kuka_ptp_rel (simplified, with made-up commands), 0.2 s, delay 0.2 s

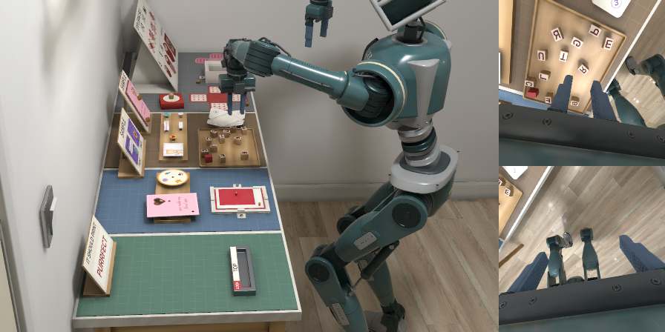R joints 122 42 -93 108 -61 100 -112, 382 -153 304, 0 0 -100, 0 -100 0, 110. L joints 111 28 -119 87 110 -73 4, 510 148 122, -1 1 -100, -73 -68 0, 29. Torso joints 350. Base. Camera -454 1845 1069, 41 -76 -51, -87 -49 4

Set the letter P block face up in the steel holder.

R: PTP_REL {A1 0.02, A2 -0.04, A3 0.00, A4 0.02, A5 0.01, A6 -0.01, A7 0.05}
L: PTP_REL {A1 -2.93, A2 -4.65, A3 1.15, A4 -6.50, A5 -0.37, A6 -0.56, A7 -4.59}
